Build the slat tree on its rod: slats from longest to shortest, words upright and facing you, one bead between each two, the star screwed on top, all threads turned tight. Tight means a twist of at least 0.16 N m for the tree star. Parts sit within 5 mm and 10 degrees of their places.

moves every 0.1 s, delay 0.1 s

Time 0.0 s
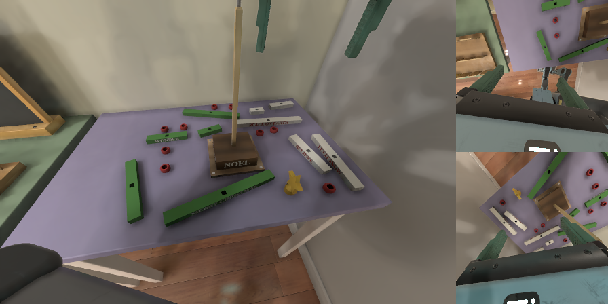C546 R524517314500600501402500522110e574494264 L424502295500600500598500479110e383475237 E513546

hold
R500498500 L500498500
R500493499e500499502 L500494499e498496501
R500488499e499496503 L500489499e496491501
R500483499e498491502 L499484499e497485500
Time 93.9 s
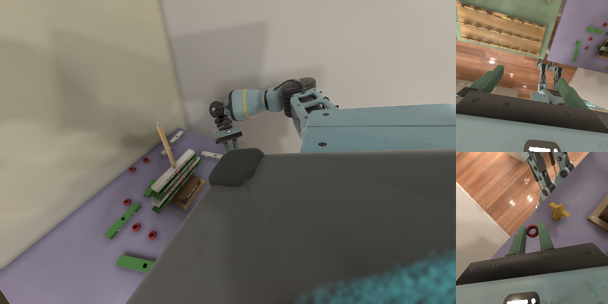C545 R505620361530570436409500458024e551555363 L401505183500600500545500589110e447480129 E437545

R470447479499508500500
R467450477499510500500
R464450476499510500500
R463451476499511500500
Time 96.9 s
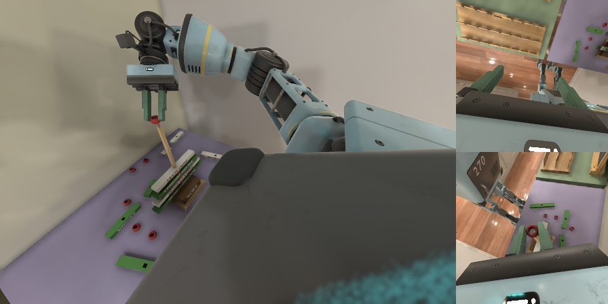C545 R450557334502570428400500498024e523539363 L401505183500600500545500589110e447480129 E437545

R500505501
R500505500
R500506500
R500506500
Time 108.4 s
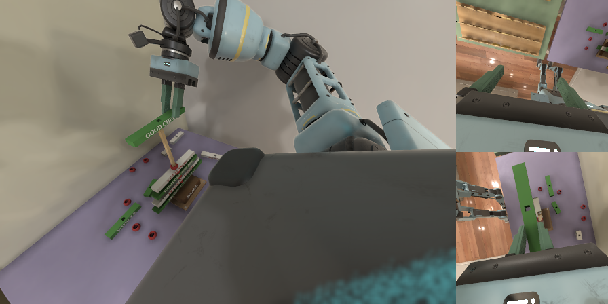C545 R458557340478588459411500546024e544531363 L401505183500600500545500589110e447480129 E437545

R496500504
R497500504
R497500504
R497500504
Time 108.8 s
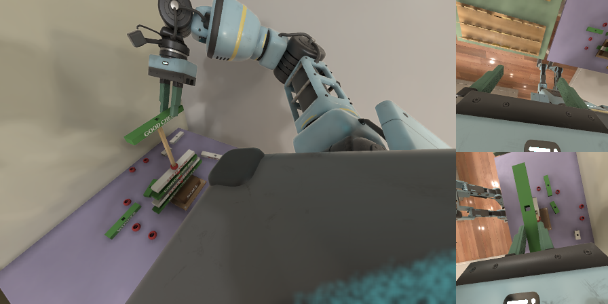C545 R457557342478588459411500546024e543531363 L401505183500600500545500589110e447480129 E437545

R496500504
R496500504
R497500504
R498502503
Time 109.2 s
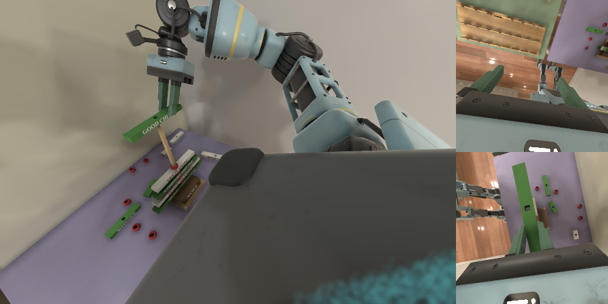C545 R455557344478588459411500546024e541531363 L401505183500600500545500589110e447480129 E437545

R499504502
R499505501
R500505500
R500506500
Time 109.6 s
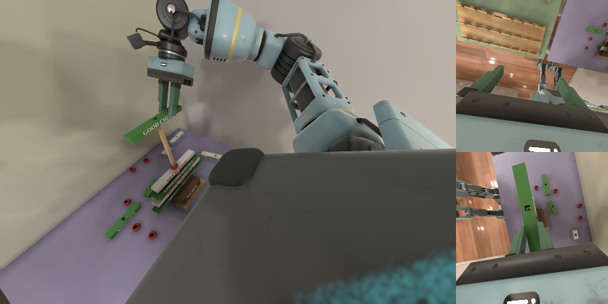C545 R455559345478588459411500546024e541531363 L401505183500600500545500589110e447480129 E437545

R500506500
R500505500
R500505500
R500505500
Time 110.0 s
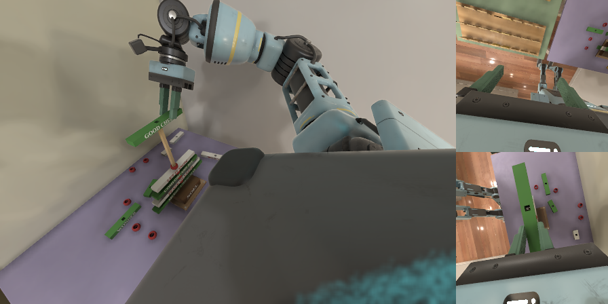C545 R455561345478588459411500546024e541532363 L401505183500600500545500589110e447480129 E437545

R500505500
R500505500
R500505500
R500503500
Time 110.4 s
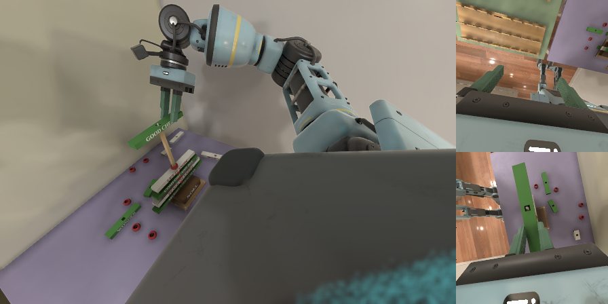C545 R455564345478588459411500546024e541533363 L401505183500600500545500589110e447480129 E437545

hold
hold
R500507500
R500516500501500499500e501501500
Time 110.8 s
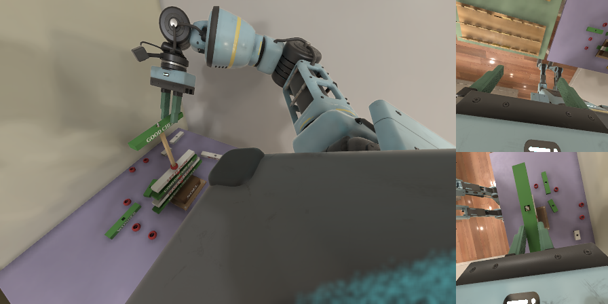C545 R455564345478588459411499546024e542533363 L401505183500600500545500589110e447480129 E437545

R500526500e504503500
R500532500
R500538500
R500539500501500500500
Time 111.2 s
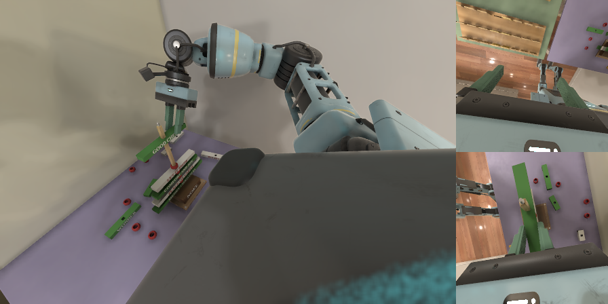C545 R455576344479589459411500546024e543534363 L401505183500600500545500589110e447480129 E437545

R500537500
R500533500
R500528500
R500523500501500500500
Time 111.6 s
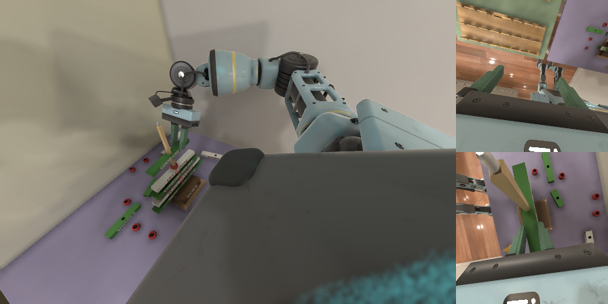C545 R455592344479589460411500546024e543539364 L401505183500600500545500589110e448480129 E437545

R500519500
R500515500
R500509500
R500505500
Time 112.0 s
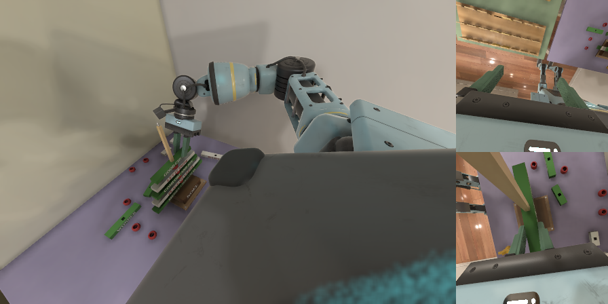C545 R455599344479590461411499546024e543542364 L401505183500600500545500589110e447480129 E437545

R500502500
R500501500
hold
hold
R500501500501500499514
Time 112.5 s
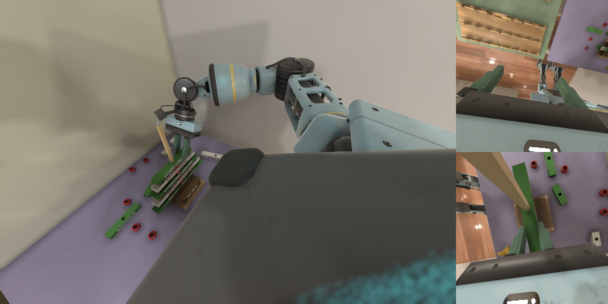C545 R455600344479590461411499546024e543542364 L401505183500600500545500589110e447480129 E437545

hold
hold
hold
R502495504
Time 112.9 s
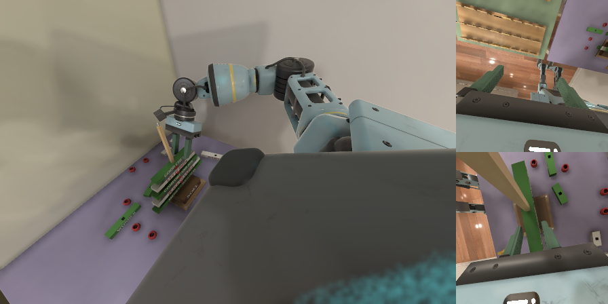C545 R455600344480590461411500546038e543542364 L401505183500600500545500589110e447480129 E437545

R506488511e506493500
R509482518
R511477522
R511477521
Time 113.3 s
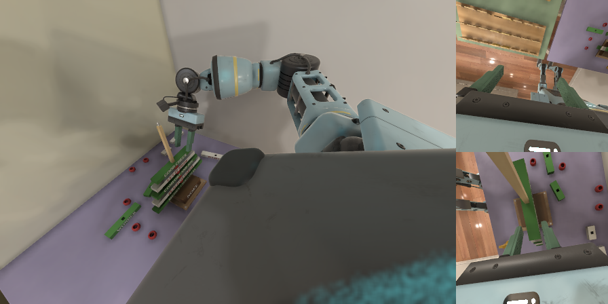C545 R458594350480590461411500546038e545540364 L401505183500600500545500589110e447480129 E437545

R509481517
R506486511
R503489505
R501493501
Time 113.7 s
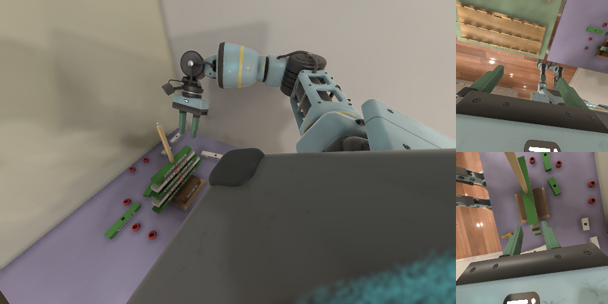C545 R461586356480590461411500546038e548539363 L401505183500600500545500589110e447480129 E437545

R500497500
hold
hold
B500500501
B503496510
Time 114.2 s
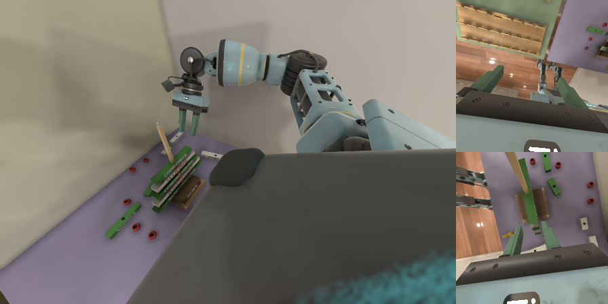C545 R461585357480590461411500546038e548539363 L401505183500600500545500589110e448480129 E437545

B507489527
B512481544
B516477555
B518475560
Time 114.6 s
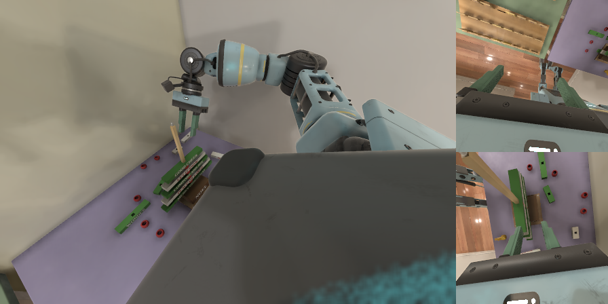C545 R461585357480590462411500546038e551539362 L401505183500600500545500589110e446480129 E437545

B516477556
B513481546
B508488530
hold
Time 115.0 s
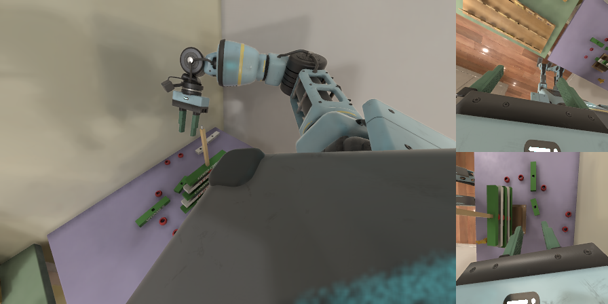C545 R462585356480590461411500546038e550539362 L401505183500600500545500589110e447480129 E437545

hold
hold
hold
hold
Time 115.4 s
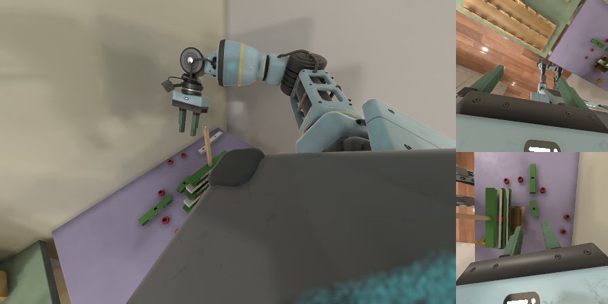C545 R461585357480590462411500546038e548539364 L401505183500600500545500589110e447480130 E437545

hold
hold
R499500498
R496505490499496501500
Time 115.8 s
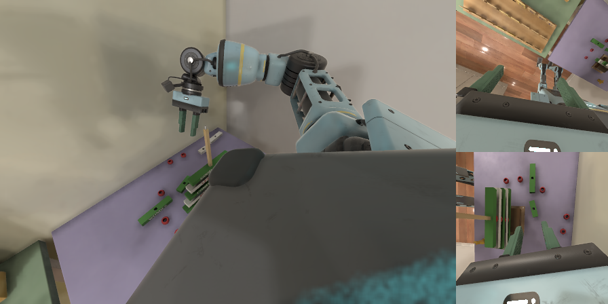C545 R461585357480590461411500546038e548539363 L401505183500600500545500589110e447480129 E437545

R491511479497492501500
R485518467495488502500
R481523457493484503500
R480525452492482502500
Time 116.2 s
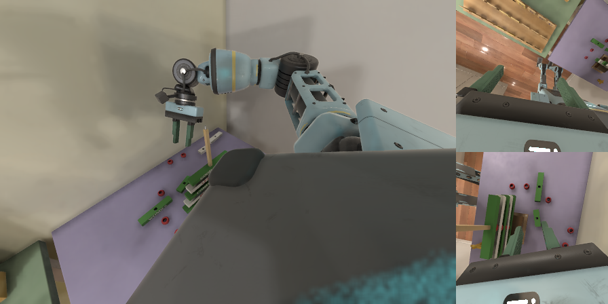C545 R457591345484587454405500533038e544540364 L401505183500600500545500589110e447480129 E437545

R480525451492481502500e462506500
R481527452493479501500e457506497
R483528453494477500500e453511494
R486528454493476500500e450514490
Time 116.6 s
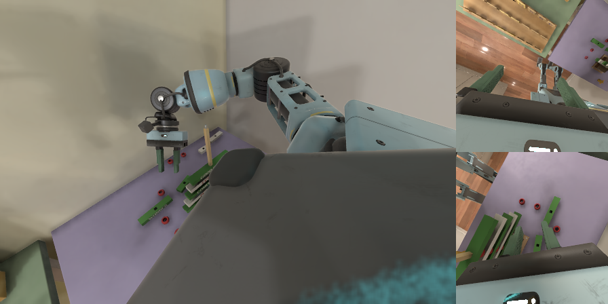C545 R448603324499581442400500502038e527543364 L402504183500600500545500589110e447480129 E437545

R490530457492475499500
R493527463492476499500
R496527469492480498500
R498527479494486498500
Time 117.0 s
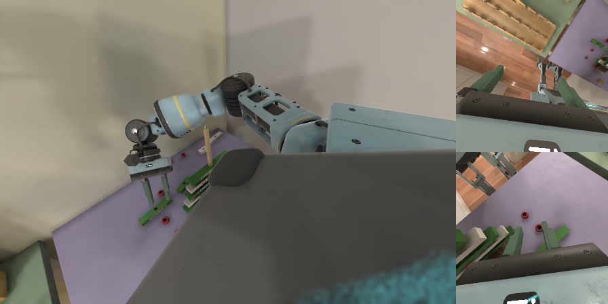C545 R444615306523574437406500466038e506550358 L401505183500600500545500589110e448480129 E437545

R499527487496491499500
R500521494498496499500
R500514498
R500507500500500500500
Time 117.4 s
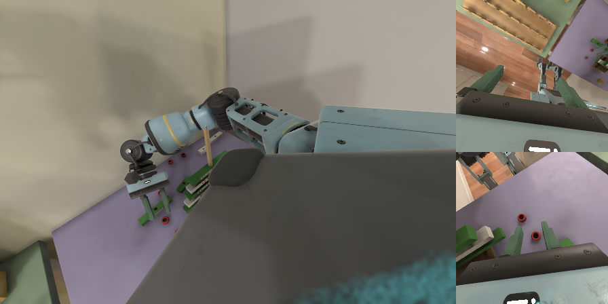C545 R444625301532570436411500455038e497559352 L401505183500600500545500589110e448480129 E437545

R500503500
hold
hold
R500507500
R500514500
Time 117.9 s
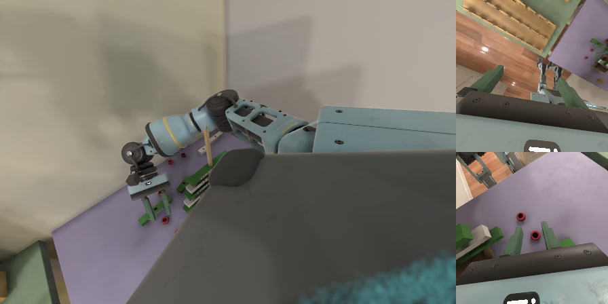C545 R444627301532570436411500455038e496560352 L401505183500600500545500589110e448480129 E437545

R500518500e496506496
R500518500
R500516500
R500513500
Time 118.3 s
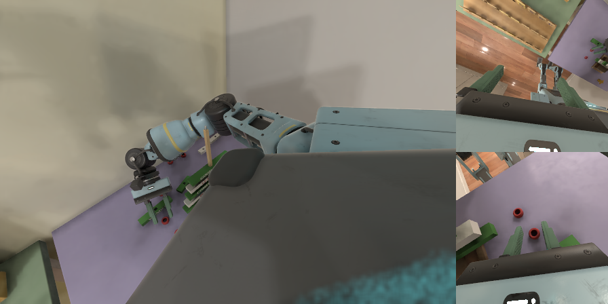C545 R444634301532570436411500455038e495563351 L401505183500600500545500589110e448480129 E437545

R500508500
R500504500
R500502500
R500501500500500500474
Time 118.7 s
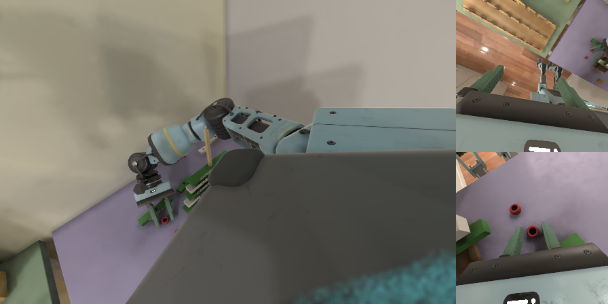C545 R444638301532570436411500455038e494565350 L401505183500600500545500589110e447480129 E437545

hold
hold
hold
R500498500
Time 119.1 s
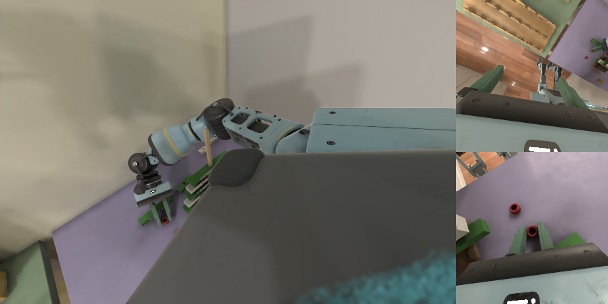C545 R444638301532570436411500455024e494565349 L401505183500600500545500589110e447480129 E437545

R500487500
R501473501
R502457502
R504447502e512471512
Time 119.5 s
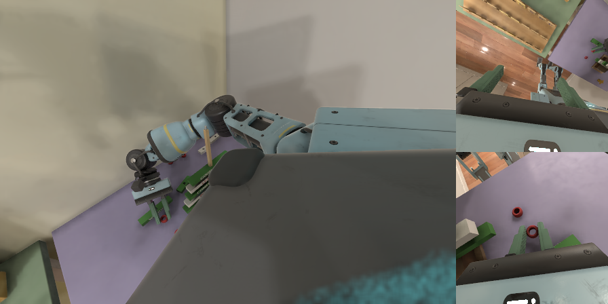C545 R444632301532570436411500455024e496562351 L401505183500600500545500589110e448480129 E437545

R507441504499500499500e514468512
R510440506498501499500e517471511
R514440508
R516442509499502500500
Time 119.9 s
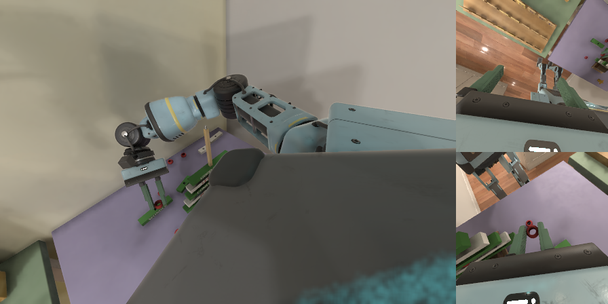C545 R447607303531569435410500456024e502550356 L402505183500600500545500589110e448480129 E437545

R518444511501503500500
R520444512502503500500e528475508
R523446512501505500500e531477507
R525448512501507500500e537482507
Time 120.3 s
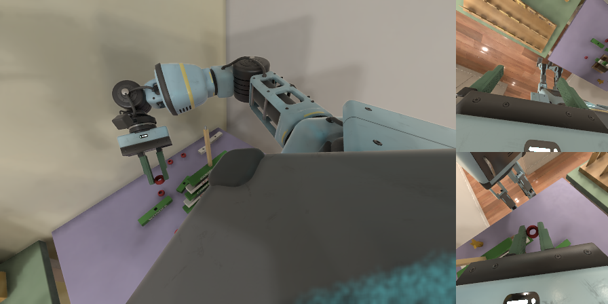C545 R455582308528570435408499460024e514539361 L401505183500600500545500589110e447480129 E437545

R529450513500510500500e543486505
R533454513499513499500e548491504
R534463514499513499500
R534473517499512500500
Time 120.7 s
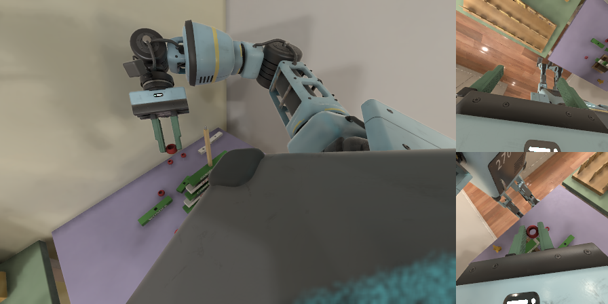C545 R467560313517570431403500475024e533533363 L401505183500600500545500589110e447480129 E437545

R529489520499508499500
R524501521499505499500
R515507517
R509507511
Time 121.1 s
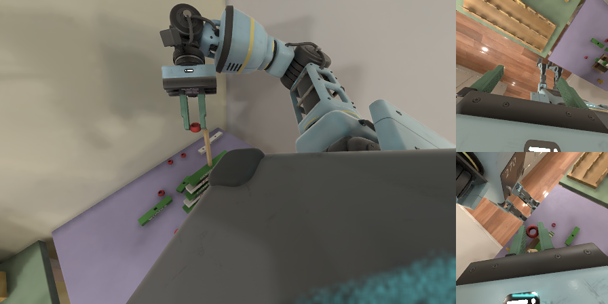C545 R480554321508569428401500488024e550536363 L402505183500600500545500589110e447480129 E437545

R504504506
hold
hold
hold
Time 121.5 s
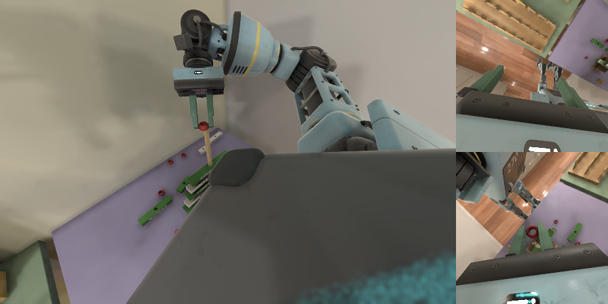C545 R483556325508569428401500489024e553537363 L401505183500600500545500589110e448480129 E437545

R500500501
R500500503
R500501505
R500501506
R500500506
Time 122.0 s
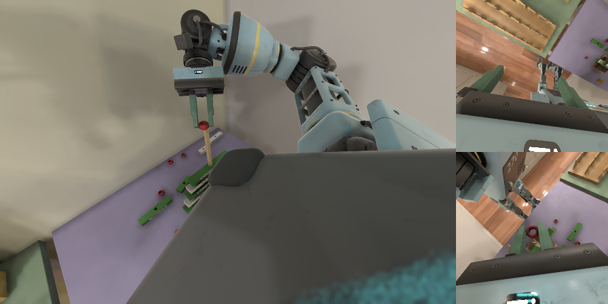C545 R483556326508569428401500489024e552537363 L401505183500600500545500589110e448480129 E437545

R500500505
R500500505501500500500
R500500505
R500501505
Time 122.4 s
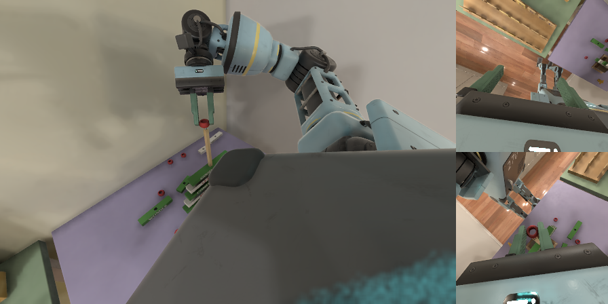C545 R483556328508570429401500489024e552537363 L401505183500600500545500589110e448480129 E437545

R500503503
R500505502
R500506501
R500506500
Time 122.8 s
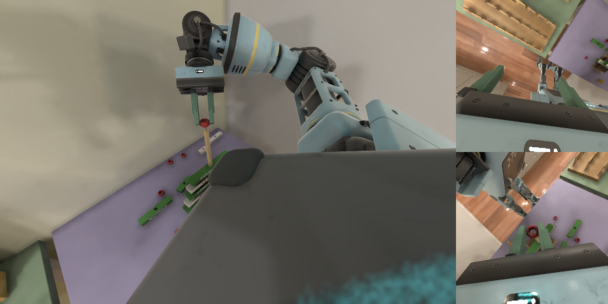C545 R483557330508570429401500489024e552538363 L401505183500600500545500589110e448480129 E437545

R500505499
R500505500
R500505500
R500506500
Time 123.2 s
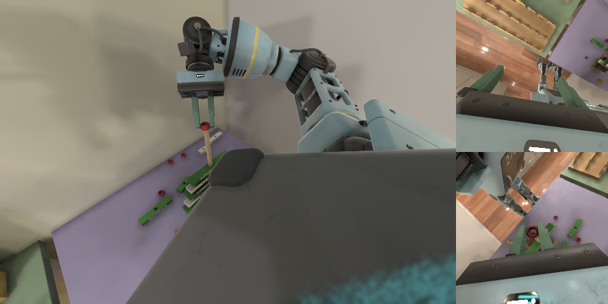C545 R483559330508570429401500489024e553538363 L401505183500600500545500589110e448480129 E437545

R500506500
R501506500
R500508500
R500507500
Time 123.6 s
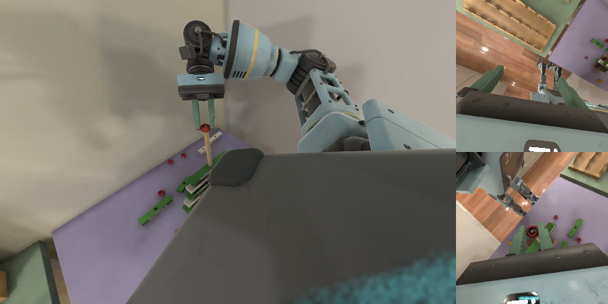C545 R483561330508570429401500489024e553539363 L401505183500600500545500589110e447480129 E437545

R500502500500500501500
hold
hold
hold
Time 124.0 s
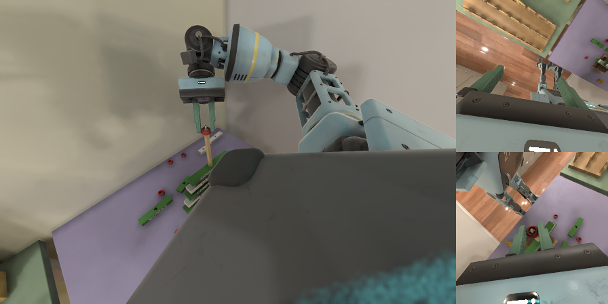C545 R483563330508570429401499489024e554540362 L401505183500600500545500589110e448480129 E437545

R500508500
R500519500
R500530500
R500537500e504505500
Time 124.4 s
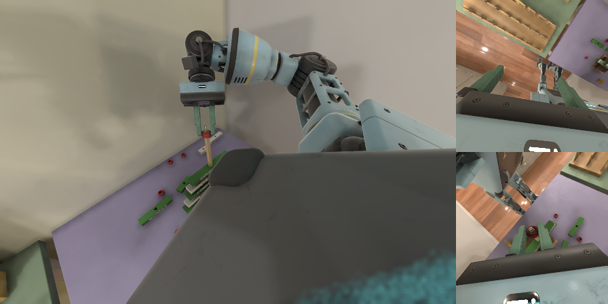C545 R483567330508570429401499489024e554541362 L401505183500600500545500589110e447480129 E437545

R500540500e503504501
R500539500
R500535500
R500530500
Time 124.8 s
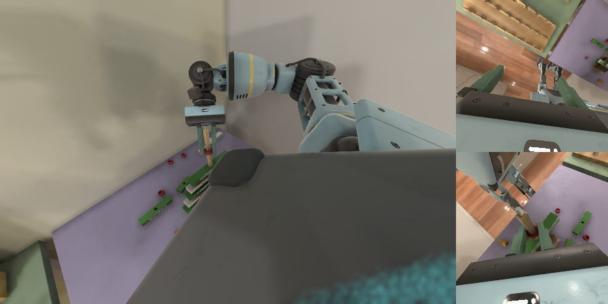C545 R483584330508570429401499488024e555543362 L401505183500600500545500589110e447480129 E437545

R500524500
R500518500
R500511500
R500507500
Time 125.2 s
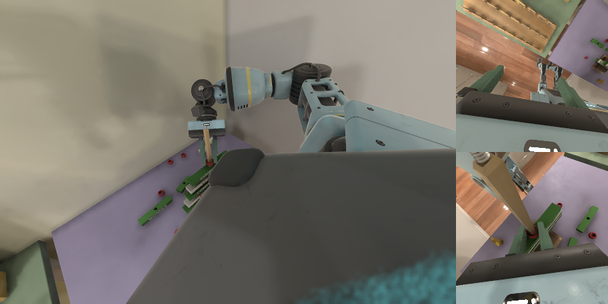C545 R483594330508570429401499488024e555545362 L402505183500600500545500589110e448480129 E437545

hold
R500501500
hold
hold
R500501500500500500514
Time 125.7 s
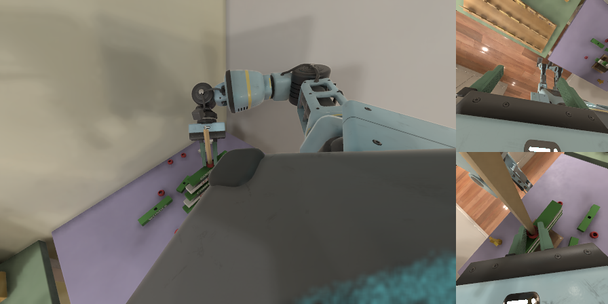C545 R483596330508570429401499489024e555546363 L401505183500600500545500589110e447480129 E437545

hold
R500500500
hold
R500496505
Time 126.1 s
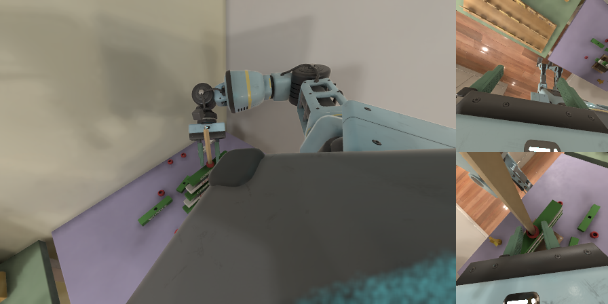C545 R483596330508570429401499488038e555546363 L401505183500600500545500589110e448480129 E437545

R499490514
R499484525
R502480534
R508481535
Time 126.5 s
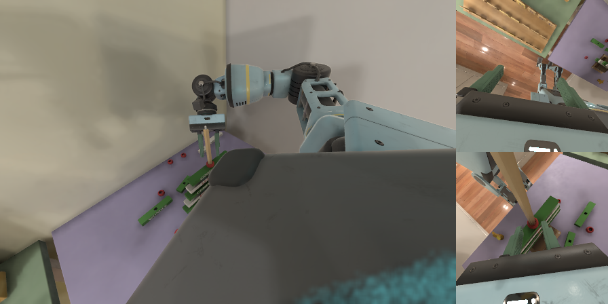C545 R483591338508570429401499489038e554545363 L401505183500600500545500589110e448480129 E437545

R515485530
R523491527
R531495527
R532497526
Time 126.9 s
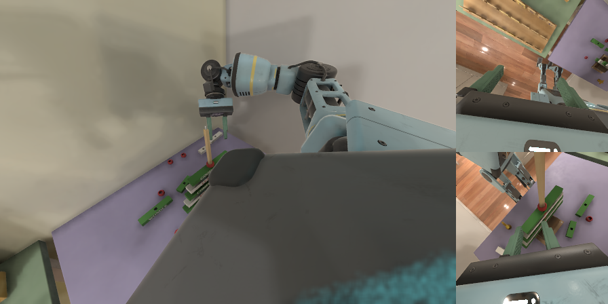C545 R491586351507570429401499489038e557544362 L401505183500600500545500589110e448480129 E437545

R528499523
R521500517
R514500512
R508500507
